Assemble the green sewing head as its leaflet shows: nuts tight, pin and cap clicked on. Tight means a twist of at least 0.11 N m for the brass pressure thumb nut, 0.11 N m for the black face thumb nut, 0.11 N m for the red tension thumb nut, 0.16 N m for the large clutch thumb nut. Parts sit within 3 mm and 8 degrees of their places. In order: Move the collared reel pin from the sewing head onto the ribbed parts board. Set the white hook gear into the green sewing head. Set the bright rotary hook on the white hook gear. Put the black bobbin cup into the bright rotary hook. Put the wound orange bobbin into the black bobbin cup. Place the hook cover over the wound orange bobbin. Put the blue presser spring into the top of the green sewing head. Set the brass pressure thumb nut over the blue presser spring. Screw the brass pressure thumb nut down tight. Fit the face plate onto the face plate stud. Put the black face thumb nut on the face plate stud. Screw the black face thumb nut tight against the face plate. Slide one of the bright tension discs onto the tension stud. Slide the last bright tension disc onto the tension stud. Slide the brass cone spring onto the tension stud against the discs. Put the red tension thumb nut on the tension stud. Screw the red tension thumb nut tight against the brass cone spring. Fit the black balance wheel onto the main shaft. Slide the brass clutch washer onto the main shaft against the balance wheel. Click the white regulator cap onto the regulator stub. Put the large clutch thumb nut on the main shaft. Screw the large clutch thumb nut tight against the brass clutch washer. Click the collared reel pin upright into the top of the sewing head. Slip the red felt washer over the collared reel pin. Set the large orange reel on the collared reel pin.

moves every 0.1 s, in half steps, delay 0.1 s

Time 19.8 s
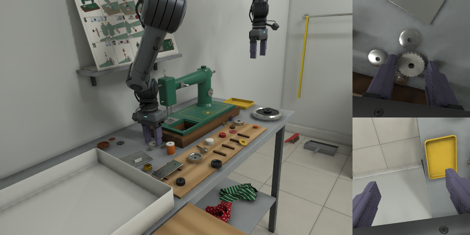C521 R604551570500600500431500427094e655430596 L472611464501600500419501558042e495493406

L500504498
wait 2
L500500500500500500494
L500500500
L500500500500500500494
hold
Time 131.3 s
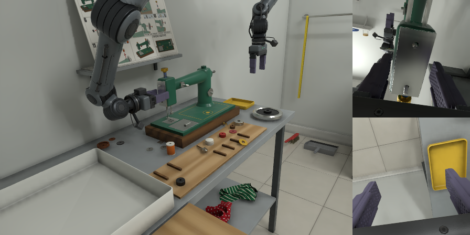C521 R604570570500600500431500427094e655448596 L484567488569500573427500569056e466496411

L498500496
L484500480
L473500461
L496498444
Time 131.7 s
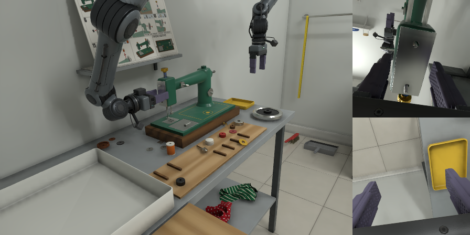C521 R604570570500600500431500427094e655448596 L483567486569500573427500569056e465495412

L533500434
L561502429
L567500434
L560498443
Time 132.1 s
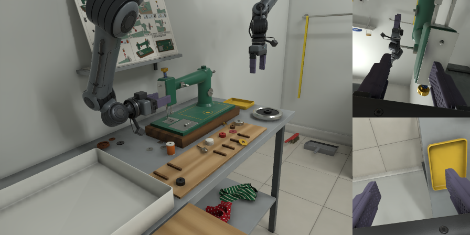C521 R604570570500600500431500427094e655448596 L490567471569500573427500569056e469491399

L547500454
L525500475
hold
hold
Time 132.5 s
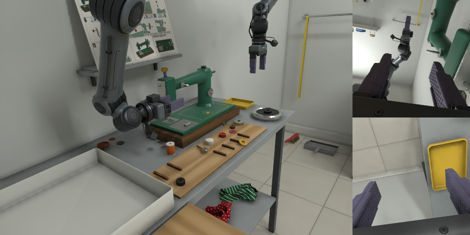C521 R604570570500600500431500427094e655448596 L498567462569500573427500569056e472490393

hold
B499500500
B491496500
B478490500
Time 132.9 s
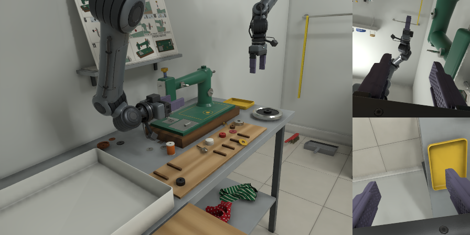C521 R604570570500600500431500427094e656448595 L498567463569500573427500569056e473490393

B465484500
B456479500
B455478500
B461482500
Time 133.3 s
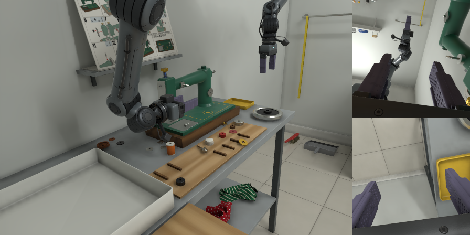C521 R622570564500600500431500427094e675448589 L515567457569500573427500569056e491490387

B472487500
B487494500
hold
hold
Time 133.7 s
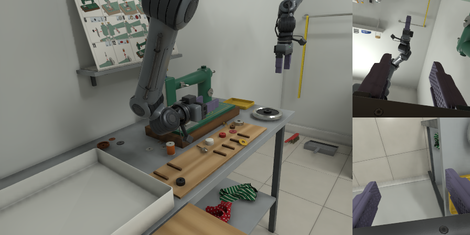C521 R633570560500600500431500427094e683448586 L527567453569500573427500569056e500490384

L498500500
hold
hold
hold
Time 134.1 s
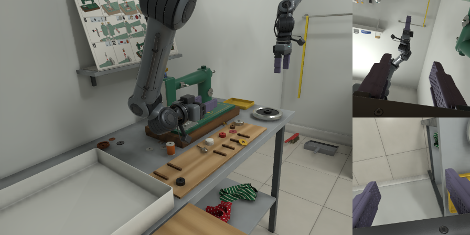C521 R632570561500600500431500427094e683448587 L525567453569500573427500569056e499490384

hold
L497506488490504501484
L491510477478510502500
L489512469472512505500
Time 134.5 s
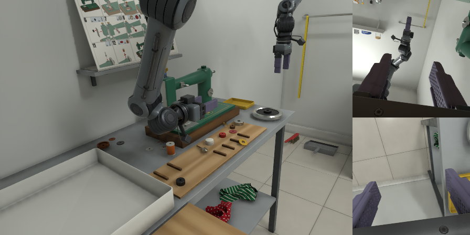C521 R632570561500600500431500427094e683448587 L525568452570505571429503570056e498488383

L486514467468512506500
L488516465466512504500
L486516465466510506500
L486516465467510508500
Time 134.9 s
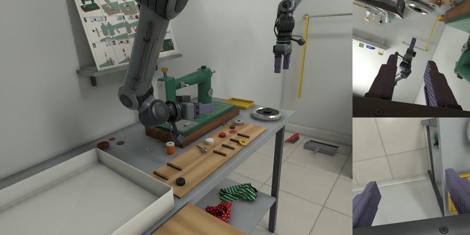C521 R632570561500600500431500427094e683448587 L522571444576523561435519574040e496483380

L488516463467510508500
L486514465467508508500
L486514463467506508500
L486516463467506508500
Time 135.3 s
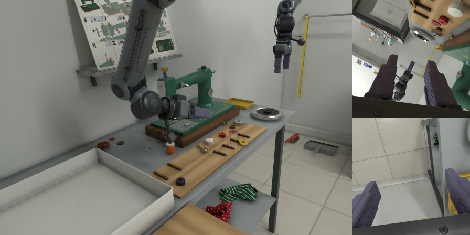C521 R632570561500600500431500427094e683448587 L519574436577542547438534571040e494477378

L486516463467506510500
L484516464467506512500
L484516464467504512500
L484516466469500513500
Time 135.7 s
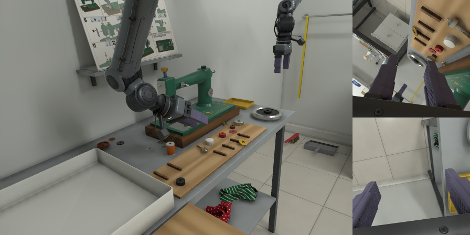C521 R632570561500600500431500427094e683448587 L516578428575558531438546563040e492474377

L484516466472496517500
L482516464474492521500
L480516468476488523500
L480518468479486525500
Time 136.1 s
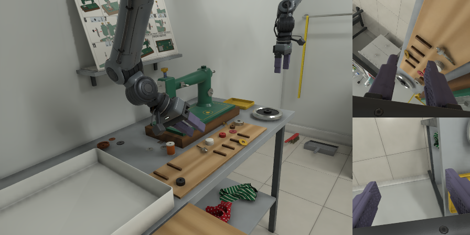C521 R632570561500600500431500427094e683448587 L512582420565573520429549550040e492467373

L480518468481484526500
L480516468481484526500
L480516468483484524500
L481516470485482526500
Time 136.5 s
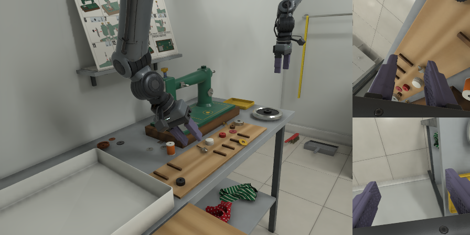C521 R632570561500600500431500427094e683448587 L508586413547587514415541533040e491459370

L480516468485482526500
L480516466485482526500
L480516468485482528500
L480516468487482528500
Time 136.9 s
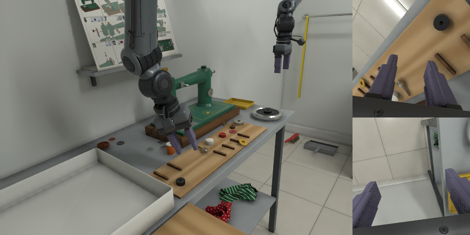C521 R632570561500600500431500427094e683448587 L503589406527596509405526516040e491454368

L481514470489480527500
L481512476489480527500
L486514479489482525500
L488530481494488517500
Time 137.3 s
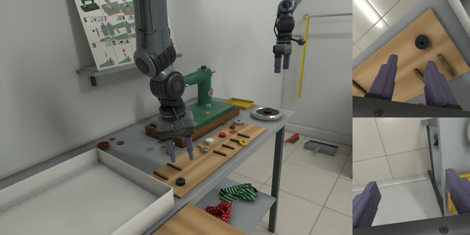C521 R632570561500600500431500427094e683448587 L499592400508600503400508502040e492453368

L492542483499496508500
L495530491
hold
L498500500
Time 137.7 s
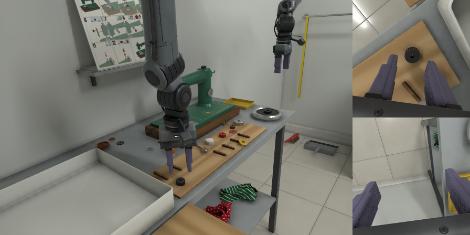C521 R632570561500600500431500427094e683448587 L497599397500600500400500497040e495459367

hold
L500502500
L500518500498498500500
L500532500
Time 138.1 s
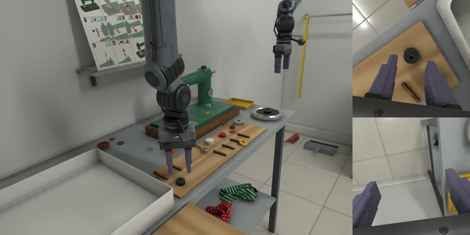C521 R632570560500600500431500427094e683448587 L497600397500600500400500496040e496461367

L500534500
L500530500
L498526502
L500522502
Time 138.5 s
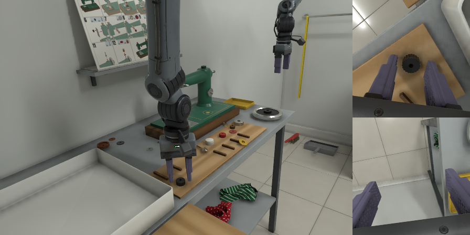C521 R632570561500600500431500427094e683448587 L497607397500600500400500496040e499468367

L500512500
hold
L500500498
L500500498500500500494
hold
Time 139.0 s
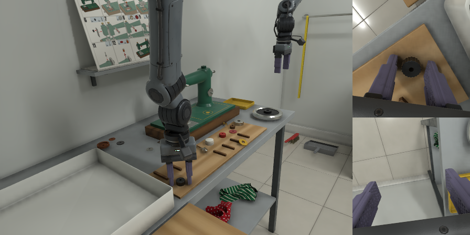C521 R632570561500600500431500427094e683448587 L497609397500600500400500496040e500469367

L500500500
hold
hold
L500500500500500500494
hold
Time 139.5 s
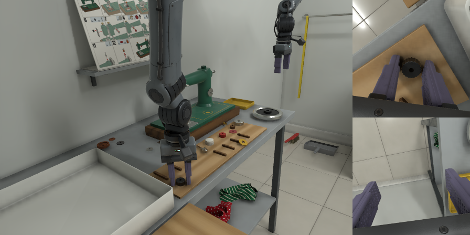C521 R632570561500600500431500427094e683448587 L497609397500600500400500496028e500469367

L500500500500500500494
hold
L500500500500500500494
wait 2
L500496500
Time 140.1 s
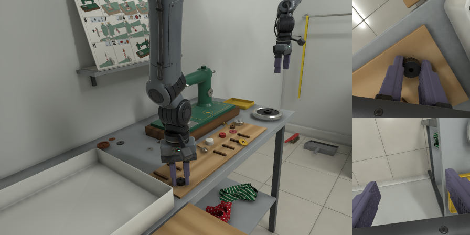C521 R632570561500600500431500427094e683448587 L497609397500600500400500496025e500469367

L498474502
L496450504
L494446515508498497500
L491456529517498494500
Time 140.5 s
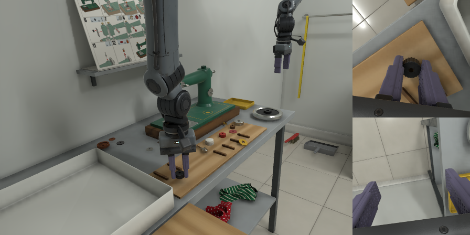C521 R632570561500600500431500427094e683448587 L496600399500600502400500495025e496461367

L487464542525496493500
L483470550531494490500
L480472557535494490500
L478472559535494490500
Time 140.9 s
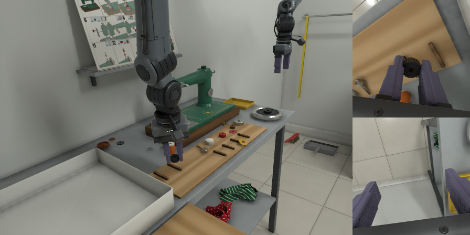C521 R632570561500600500431500427094e683448587 L493593409506597524401508493025e493454367

L480472559535494490500
L480470559533494488500
L480470557533494488500
L478470559535494488500
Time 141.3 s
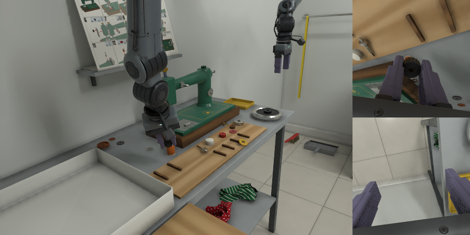C521 R632570561500600500431500427094e683448587 L489587421512588546402518491025e492453368

L480470559535494488500
L480470559533494488500
L480470557533496486500
L480470555530500483500
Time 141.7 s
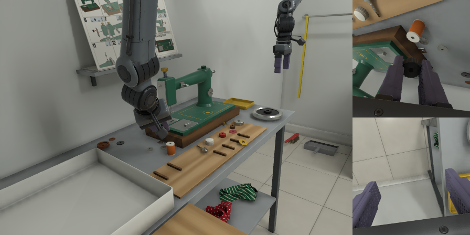C521 R632570561500600500431500427094e683448587 L484581434517572567404529493025e493456368

L482470554526506479500
L484472554521510475500
L484472554521514473500
L484472552521516473500
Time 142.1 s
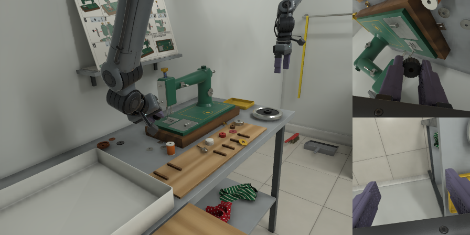C521 R632570561500600500431500427094e683448587 L480573447534551579412547507025e493467372

L484470552519516474500
L484470552519516474500
L484472552519516474500
L484472554519516474500
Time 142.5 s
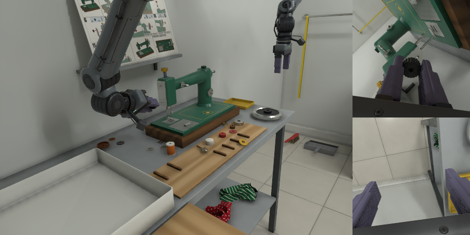C521 R632570561500600500431500427094e683448587 L476567458552530580425561525025e487478387

L482470554519516474500
L479470551517516474500
L483472544517516476500
L490478537516516478500
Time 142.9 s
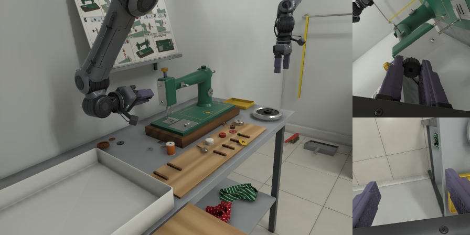C521 R632570561500600500431500427094e683448587 L472561470565507576442570543025e479483411

L506484536509510487500
L516490536
L510496519
L503500506500500500500
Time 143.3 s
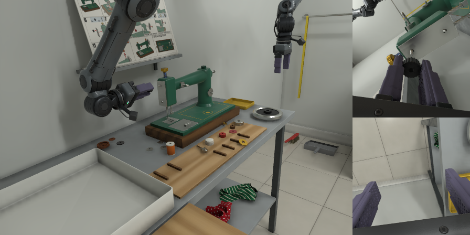C521 R632570561500600500431500427094e683448587 L474558476569501573448571548025e478484417

hold
hold
L513502513
L527502525502498498500
L529502527
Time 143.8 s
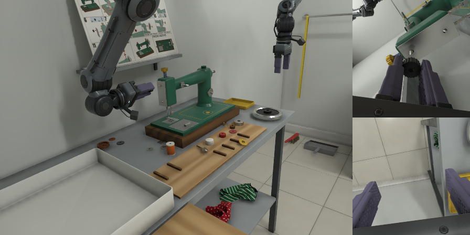C521 R632570560500600500431500427094e683448587 L476558479568500573449571548025e479485416

L523502522
L516500516
L512500515
L509500513
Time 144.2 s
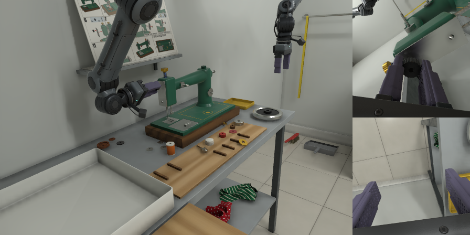C521 R632570561500600500431500427094e683448587 L480559483568499573449571548025e480486415

L511500511
L507500505
hold
hold
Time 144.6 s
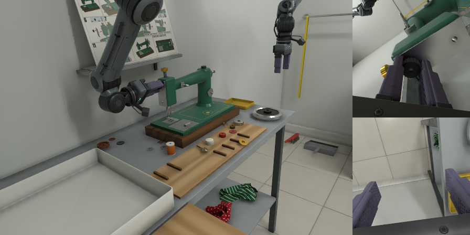C521 R632570561500600500431500427094e683448587 L482559485568499573449571548025e480486415

L502502500530500533500
L502502502562500568500
L504500502571500577500
L504500504573500578500
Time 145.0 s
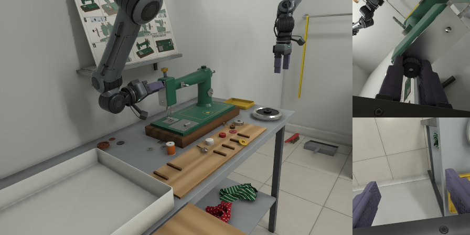C521 R632570560500600500431500427094e683448587 L482559485568499573431534564025e481485411

L504500504573500578500
L506500503573500578500
L506500501573500578500
L506500501573502576500
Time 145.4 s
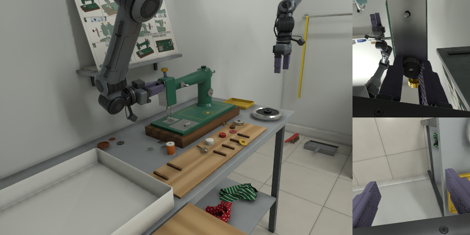C521 R632570560500600500431500427094e683448587 L482559485568500573435455561025e481485408

L506500501573502576500
L506500501573500578500
L506502501573500578500
L506502501573502576500
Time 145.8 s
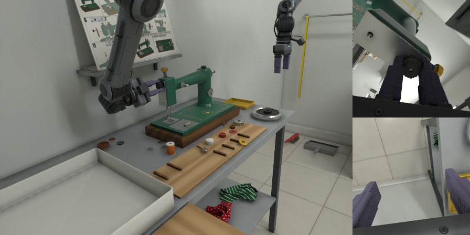C521 R632570561500600500431500427094e683448587 L482559486568500573479404520025e482486407

L506502501573502576500
L506502501573500578500
L506502501573500578500
L506502501571502577500
